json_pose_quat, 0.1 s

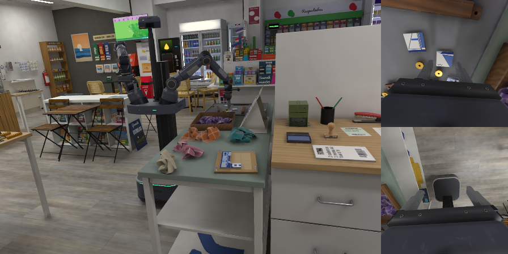R 445 5 306, 0 0 -100, 0 -100 0, 110. L -153 626 57, 0 1 -100, 100 10 0, 57. Base. Camera 2123 1046 576, -90 -32 -28, -31 95 -8
{"right": {"position": [0.445, 0.005, 0.306], "rotation": [0.001, 1.000, 0.000, -0.001], "gripper": 0.110}, "left": {"position": [-0.153, 0.626, 0.057], "rotation": [0.003, -0.672, -0.740, -0.003], "gripper": 0.057}, "base": [0.000, 0.000, 0.000]}

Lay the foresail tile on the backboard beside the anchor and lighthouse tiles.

{"left": {"position": [-0.152, 0.626, 0.055]}}
